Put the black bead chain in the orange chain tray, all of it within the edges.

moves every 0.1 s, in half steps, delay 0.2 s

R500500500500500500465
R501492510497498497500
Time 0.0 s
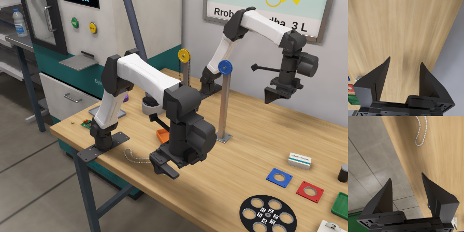C533 R493658419500600502571499570075 L598661522499600500571501570075

R507478526495496491500
R509460551491492481500
R515440579486488472500
R516434599483484467500
R513440604483480464500
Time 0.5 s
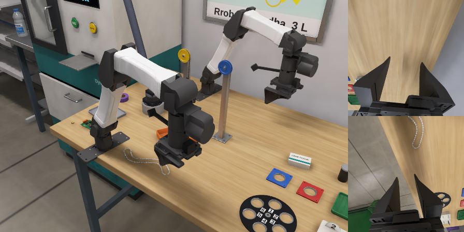C533 R494654425506600499569497573040 L598661522499600500571501570075

R505454604486478464500
R496462603486478464500
R494468600488476465500
R492472596488474465500
R491478589489474467500
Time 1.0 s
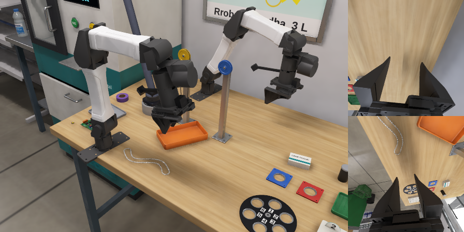C533 R496642447532594489555491583040 L598661522499600500571501570075

R490484584487474468500
R490488579487474468500
R495490575487472468500
R499490571489472467500
R501490569489474467500
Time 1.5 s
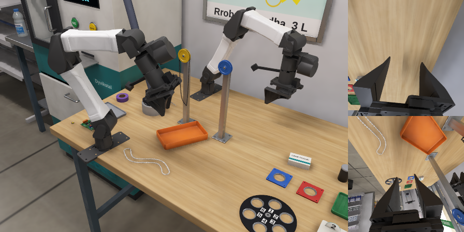C533 R494636471560580490530489595040 L598661522499600500571501570075

R501488569489474467500
R502484571492474467500
R503478575493474466500
R505474580495476464500
R501464588496476463500
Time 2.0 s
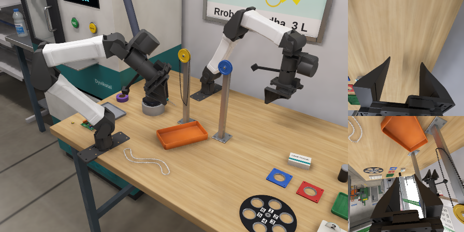C533 R494632488580560499505494600040 L598661522499600500571501570075

R498456596499478463500
R493454593500482467500
R488464576501488475500
R489480550501494483500
hold
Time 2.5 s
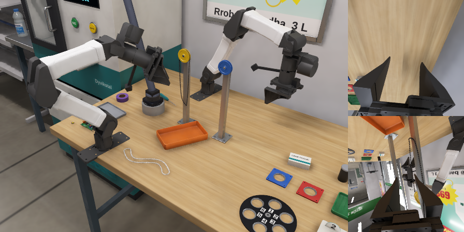C533 R494623510592536513486499599040 L598661522499600500571501570075

hold
hold
R503504503
R507500510
R515492516
R524480524
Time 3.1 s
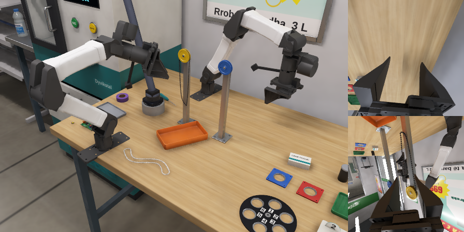C533 R493621514594531515484500599040 L598661522499600500571501570075

R537470532
R547470533
R550476528
R543482518
R535486512503500497500
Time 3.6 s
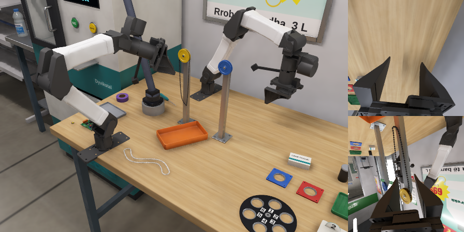C533 R499619519594532515484501599040 L598661522499600500571501570075

R522488507
R513490505
hold
hold
R506490503503500497460
hold
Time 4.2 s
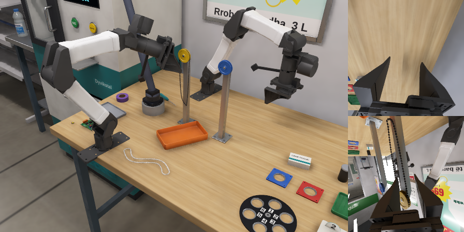C533 R506617521594532514485500599040 L598661522499600500571501570075

hold
hold
hold
hold
R498488504501498499500
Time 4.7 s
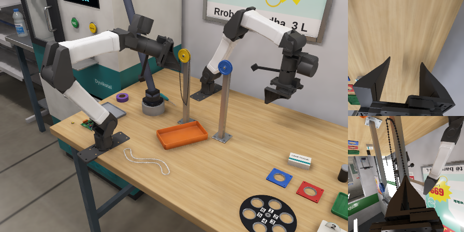C533 R506617521594531514485500599001 L598661522499600500571501570075

R487482504501496499500
R475472499501494499500
R458458495503492497500
R455438489
R464422481
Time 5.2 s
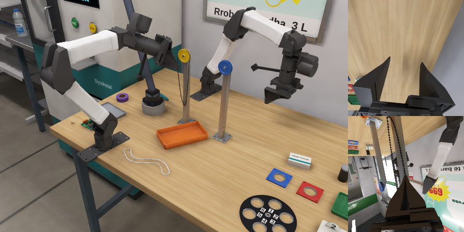C533 R504616521593532516483500599001 L598661522499600500571501570075

R483414475
R499412472501504499500
R514418474500496500500
R530430473498486504500
R543444467495476507500
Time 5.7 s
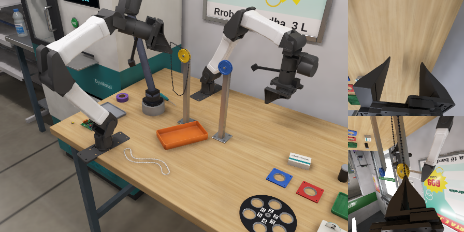C533 R498597517594530518482499598001 L598661522499600500571501570075

R553454463495474510500
R553470454495474510500
R549486444494476511500
R525508432494478511500
R489530426494476514500
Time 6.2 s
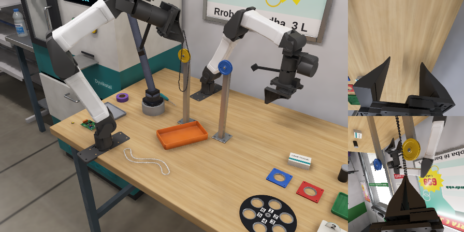C533 R508586509588534533465500594001 L598661522499600500571501570075

R467554430494472514500
R468574450492468512500
R482592468492466512500
R497594481492466512500
R510584493491466511500
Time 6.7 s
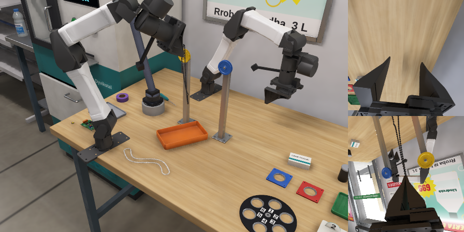C533 R507596493573545551442500582001 L598661522499600500571501570075

R517576501491468511500
R517566504494472511500
R514558504495478510500
R511546503497482508500
R510536505497486508500
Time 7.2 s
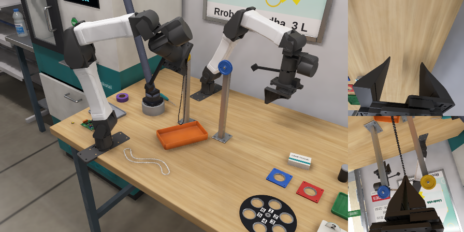C533 R511613492555553565423502564001 L598661522499600500571501570075

R505526506498490507500
hold
R500504503501496501500
R500502503
hold
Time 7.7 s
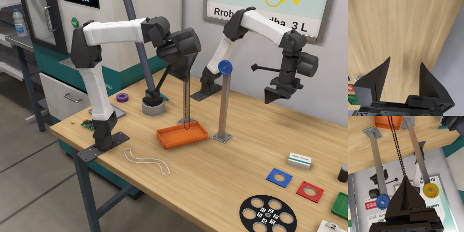C533 R512619492549556567419501558001 L598661522499600500571501570075

hold
hold
hold
hold
hold
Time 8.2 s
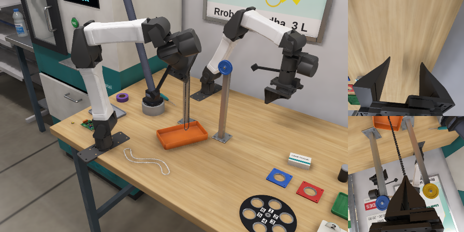C533 R512619492548556568419500558001 L598661522499600500571501570075

hold
hold
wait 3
R504502507
R508506512499498501500
R512518516
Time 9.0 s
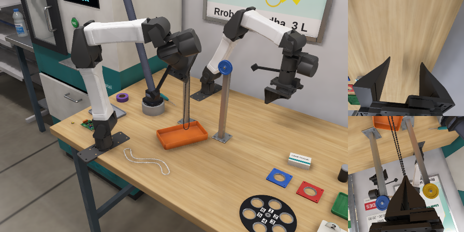C533 R512619492548556568419500558001 L598661522499600500571501570075

R515532516496498504500
R511554512495500507500
R505570509491500508500
R493586501490502509500
R483590496488502508500
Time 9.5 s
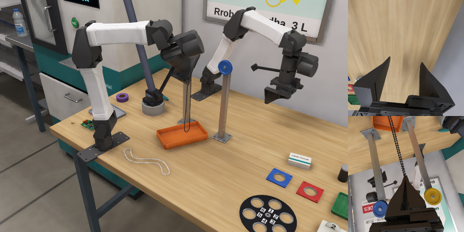C533 R514624495546558567418500557001 L598661522499600500571501570075

R478592490487502506500
R478592490486500505500
R478592490487498504500
R475592490487498504500
R478594490486498505500
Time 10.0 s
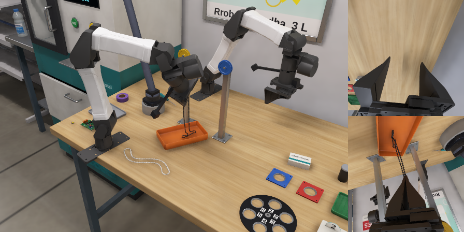C533 R511646494541567561418498558001 L598661522499600500571501570075

R482590489484500503500
R482586489487500504500
R481582488488498505500
R481568491490498507500
R486552494
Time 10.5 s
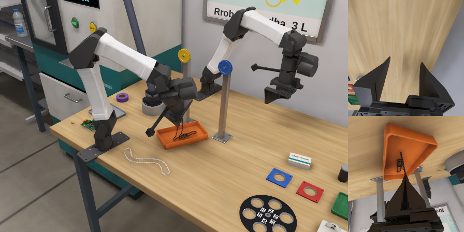C533 R506666492538574555418499558001 L598661522499600500571501570075

R492534497494500503500
hold
hold
hold
hold
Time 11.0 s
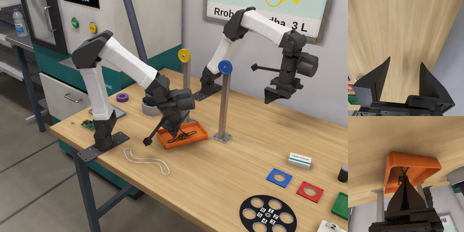C533 R503677491536578551418500558001 L598661522499600500571501570075

R497510500499498501521
hold
hold
R497508500
R496504498499500501504
R490486501
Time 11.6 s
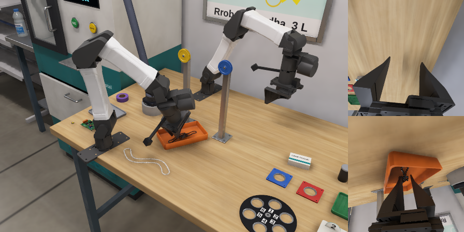C533 R503677491536578551418500558022 L598661522499600500571501570075

R483462499499498501519
R479424495
R483392494499500496530
R482380492
R479396492499500496500
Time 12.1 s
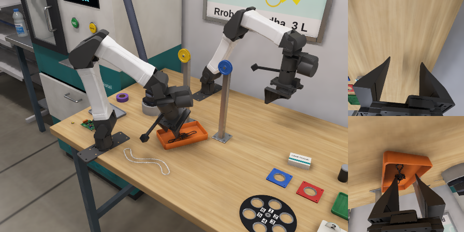C533 R500672491533579551418498557045 L598661522499600500571501570075

R483434496
hold
hold
hold
hold
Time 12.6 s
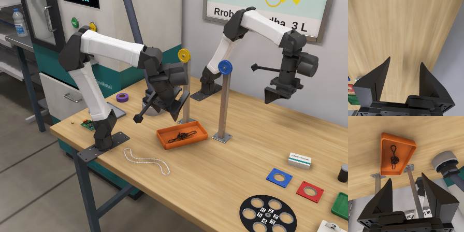C533 R496653490534579550418499557075 L598661522499600500571501570075

hold
hold
hold
hold
hold
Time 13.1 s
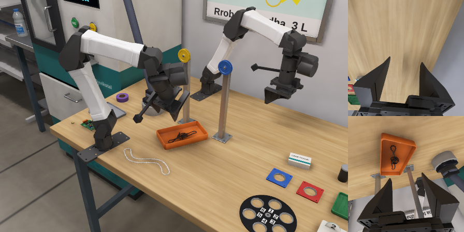C533 R496653490534579550418499557075 L598661522499600500571501570075

hold
hold
hold
hold
hold
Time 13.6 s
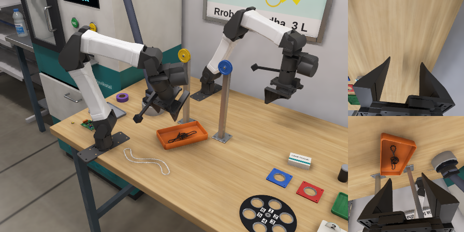C533 R496653490534579550418499557075 L598661522499600500571501570075

done
